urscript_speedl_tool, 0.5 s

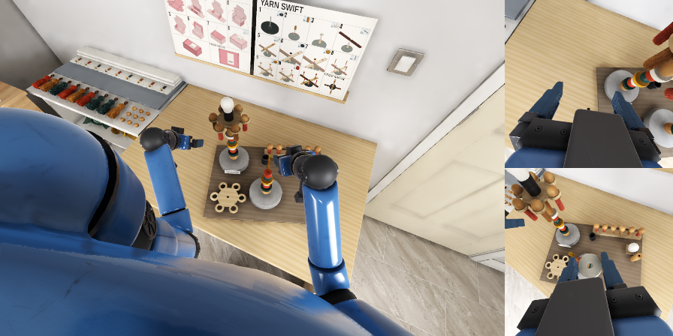R 101 557 387, -18 72 66, 96 0 27, 45. L -251 662 542, 15 77 62, 97 0 -24, 94. Base. Camera 874, 0 85 53, 100 0 0

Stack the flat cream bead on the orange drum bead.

speedl(in_tool([0.058, -0.072, 0.024, 0.03, 0.04, -0.03]), a=5) # right
rq_move(161) # right
speedl(in_tool([0.000, 0.000, 0.000, 0.00, 0.00, 0.00]), a=5) # left
rq_move(0) # left
set_base([0.000, 0.000, 0.000])
